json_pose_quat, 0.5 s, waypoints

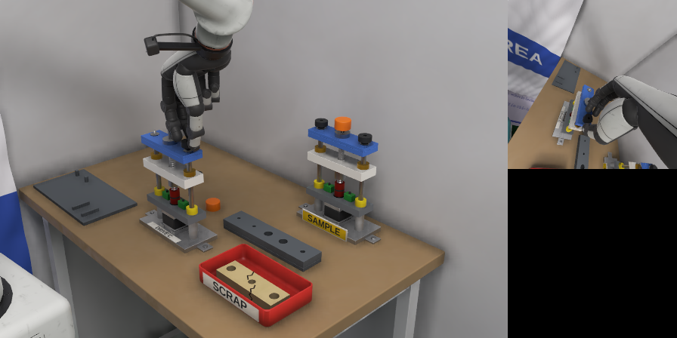R 543 41 226, 2 0 -100, 36 93 0, 28, tips 21 42 177, 34 91 178, 9 91 178, -14 57 94, -30 55 85. Base. Camera -166 -754 651, 67 61 -42, 66 -75 -1
{"arm": {"position": [0.543, 0.041, 0.226], "rotation": [0.008, 0.182, 0.983, 0.000], "gripper": 0.028, "thumb": [0.021, 0.042, 0.177], "index": [0.034, 0.091, 0.178], "middle": [0.009, 0.091, 0.178], "ring": [-0.014, 0.057, 0.094], "little": [-0.030, 0.055, 0.085]}, "base": [0.000, 0.000, 0.000]}

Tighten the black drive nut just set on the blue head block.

{"arm": {"position": [0.545, 0.041, 0.219], "rotation": [-0.001, -0.217, 0.976, 0.001], "gripper": 0.019, "thumb": [0.021, 0.047, 0.177], "index": [0.034, 0.087, 0.178], "middle": [0.009, 0.087, 0.178]}}
